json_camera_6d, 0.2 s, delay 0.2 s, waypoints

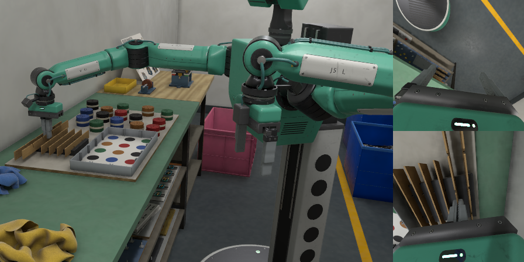R -545 13 1481, -5 94 33, -99 -10 12, 2. L 115 54 835, -5 94 34, 32 34 -89, 110. Base. Camera 594, 5 -94 -34
{"right": {"position": [-0.545, 0.013, 1.481], "rotation": [-0.149, 0.321, -0.936, -0.988, -0.097, 0.124], "gripper": 0.002}, "left": {"position": [0.115, 0.054, 0.835], "rotation": [0.947, -0.064, 0.315, 0.318, 0.336, -0.887], "gripper": 0.110}, "base": [0.000, 0.000, 0.000]}

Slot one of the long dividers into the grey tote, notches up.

{"right": {"position": [-0.502, -0.028, 1.460], "rotation": [-0.144, 0.327, -0.934, -0.988, -0.098, 0.118], "gripper": 0.000}, "left": {"position": [0.116, 0.054, 0.835], "rotation": [0.947, -0.062, 0.315, 0.318, 0.336, -0.887], "gripper": 0.110}, "base": [0.000, 0.000, 0.000]}
